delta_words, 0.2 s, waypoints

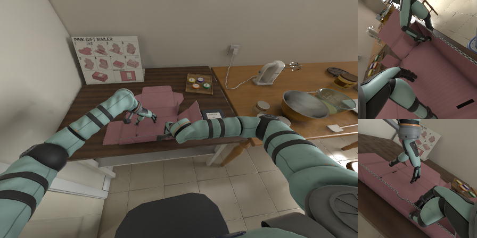R -48 527 300, -27 96 -8, -17 4 99, 0, tips 13 29 103, 17 38 103, 3 39 104. L -165 535 381, -26 96 1, -90 -24 -36, 81, tips 13 11 103, 18 -89 104, 3 -90 105. Base. Head -11 43. Camera 579, 2 79 61, 100 -3 0

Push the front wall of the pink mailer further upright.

R right 0 tipaway 0t505533481i498482488m501487491 L right 2 down 30 away 6 cw 2t500500500i500500500m500500500 B500500500 E501500
